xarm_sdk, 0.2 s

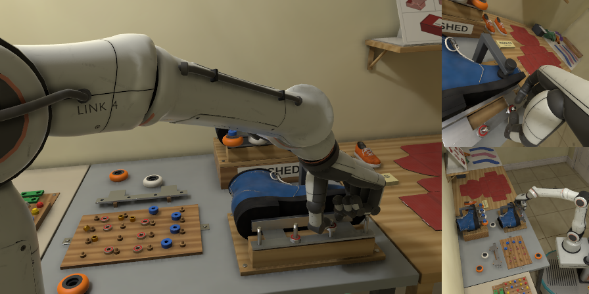R 526 -316 90, 0 -1 -100, 74 -68 1, 9, tips 24 45 155, 25 89 157, 9 62 105, -14 58 93, -31 55 84. Base. Camera -110 -239 516, 90 20 -38, 19 -98 -5
arm.set_servo_cartesian([525.7, -316.4, 90.2, 179.7, 0.2, 47.5])
arm.set_gripper_position(54)
arm.move_thumb(24.2, 45.5, 154.6)
arm.move_index(24.7, 89.1, 156.7)
arm.move_middle(8.9, 61.6, 104.8)
arm.move_ring(-14.1, 57.5, 93.5)
arm.move_little(-30.5, 54.9, 84.0)
base.move(0.0, 0.0, 0.0)

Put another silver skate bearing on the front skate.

arm.set_servo_cartesian([525.4, -316.3, 90.4, 179.6, 0.3, 47.5])
arm.set_gripper_position(26)
arm.move_thumb(24.4, 48.1, 154.1)
arm.move_index(24.7, 84.2, 156.7)
arm.move_middle(9.2, 61.5, 104.9)
arm.move_ring(-14.3, 57.5, 94.3)
arm.move_little(-30.3, 55.0, 84.2)
